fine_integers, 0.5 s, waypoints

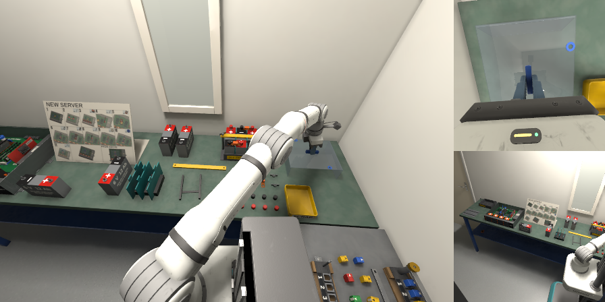R -486 -564 88, -24 2 -97, 7 100 0, 12. Base. Head -90 46. Camera -77 69 737, 0 -70 -72, -100 0 0
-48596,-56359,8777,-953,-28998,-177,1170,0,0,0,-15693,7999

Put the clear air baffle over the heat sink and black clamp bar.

-48601,-56347,14285,-957,-29003,-177,695,1,4,5,-15684,7999
